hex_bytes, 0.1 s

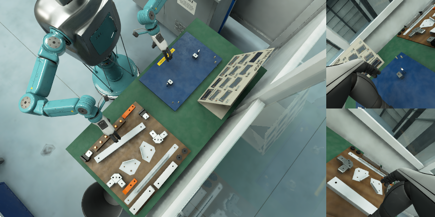R -258 988 121, 0 100 0, 55 0 -84, 96, tips 15 -12 123, 21 106 124, 4 106 125. L -11 987 556, 0 100 0, -74 0 67, 96, tips 15 12 123, 21 -106 124, 4 -106 125. Base. Camera 1201, 0 97 23, 100 0 0

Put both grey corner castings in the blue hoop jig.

8008008008008008000008008008008008008008008008008017FD8058008008000008008008008008008008008008008187FA7F2
